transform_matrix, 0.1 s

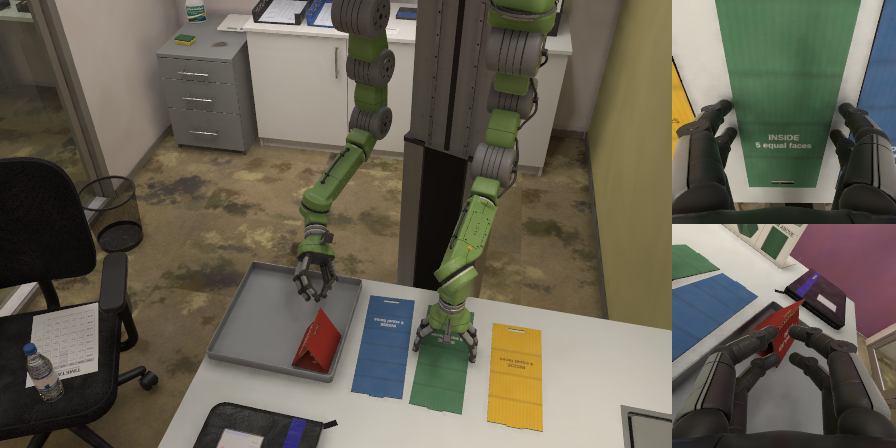R 501 -67 106, 76 51 -41, 65 -62 44, 11, tips 19 -14 147, 18 13 146, -18 13 147, -18 -13 146. L 408 252 16, 0 -1 -100, 33 -95 0, 120, tips 18 69 147, 18 -67 148, -18 -67 148, -18 67 148. Base. Camera 1363 602 1250, -63 -44 -64, -55 83 -2
right matrix: 0.031 0.651 0.758 0.501 0.596 -0.621 0.509 -0.067 0.802 0.436 -0.407 0.106; gripper: 0.011; thumb: 0.019 -0.014 0.147; index: 0.018 0.013 0.146; middle: -0.018 0.013 0.147; ring: -0.018 -0.013 0.146
left matrix: 0.946 0.325 -0.004 0.408 0.325 -0.946 -0.005 0.252 -0.005 0.004 -1.000 0.016; gripper: 0.120; thumb: 0.018 0.069 0.147; index: 0.018 -0.067 0.148; middle: -0.018 -0.067 0.148; ring: -0.018 0.067 0.148
base: 0.000 0.000 0.000

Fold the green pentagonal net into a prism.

right matrix: 0.030 0.651 0.758 0.500 0.596 -0.621 0.509 -0.067 0.802 0.437 -0.407 0.106; gripper: 0.010; thumb: 0.019 -0.013 0.147; index: 0.018 0.012 0.146; middle: -0.018 0.014 0.147
left matrix: 0.946 0.325 0.001 0.407 0.325 -0.946 -0.004 0.252 -0.001 0.004 -1.000 0.012; gripper: 0.126; thumb: 0.018 0.071 0.147; index: 0.018 -0.071 0.147; middle: -0.018 -0.071 0.147; ring: -0.018 0.071 0.147
